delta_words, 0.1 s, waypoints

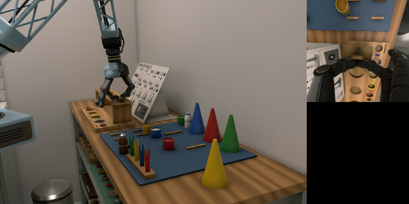R -168 274 1313, 7 100 2, -93 7 -37, 2, tips 0 -16 158, 30 95 176, 0 10 160, -30 102 174. Base. Camera 411, -1 22 98, 100 4 0

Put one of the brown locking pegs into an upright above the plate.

R left 3 away 8 tipaway 0 close 2t500511493i500500500m500483489r500507495 B500500500
